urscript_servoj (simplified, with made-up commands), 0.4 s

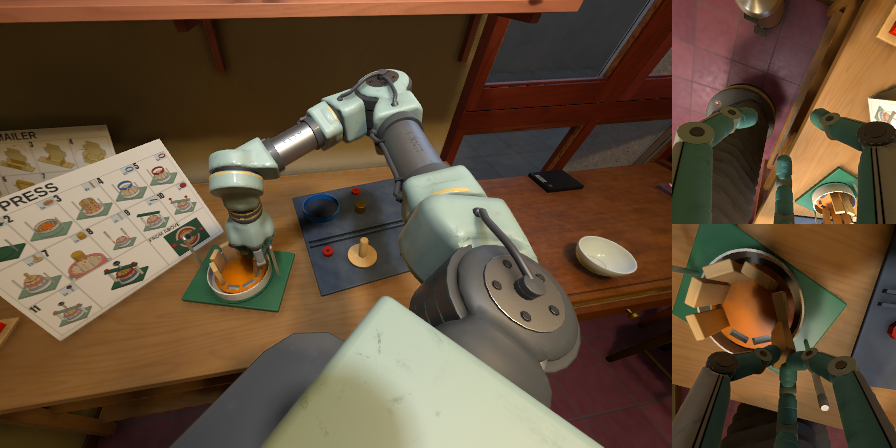R joints 101 46 -109 123 -124 89 15, 446 -207 116, 14 0 -99, -80 -59 -11, 5, tips 0 -12 145, 4 8 142, -5 8 143. L joints 96 54 -82 106 -128 126 19, 472 295 218, 0 0 -100, 98 18 0, 60, tips 0 38 147, 33 -19 147, -33 -19 146. Torso joints 370. Base. Head -49 46. Camera 78 -61 586, 45 -53 -72, -76 -65 0
right: servoj([1.7566, 0.8094, -1.8983, 2.1380, -2.1606, 1.5517, 0.2573])
right: rq_move(246)
right: set_thumb([0.000, -0.012, 0.145])
right: set_index([0.004, 0.008, 0.142])
right: set_middle([-0.005, 0.008, 0.143])
left: servoj([1.6690, 0.9378, -1.4373, 1.8464, -2.2327, 2.1904, 0.3340])
left: rq_move(147)
left: set_thumb([0.000, 0.038, 0.147])
left: set_index([0.033, -0.019, 0.147])
left: set_middle([-0.033, -0.019, 0.146])
set_torso([0.370])
set_base([0.000, 0.000, 0.0000])
set_head([-0.8569, 0.8025])

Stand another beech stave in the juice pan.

right: servoj([1.7445, 0.7744, -1.9048, 2.0703, -2.1008, 1.5686, 0.2005])
right: rq_move(202)
right: set_thumb([0.000, 0.018, 0.124])
right: set_index([-0.021, -0.012, 0.115])
right: set_middle([0.022, -0.013, 0.115])
left: set_thumb([0.000, 0.039, 0.147])
set_base([0.000, 0.000, 0.0002])
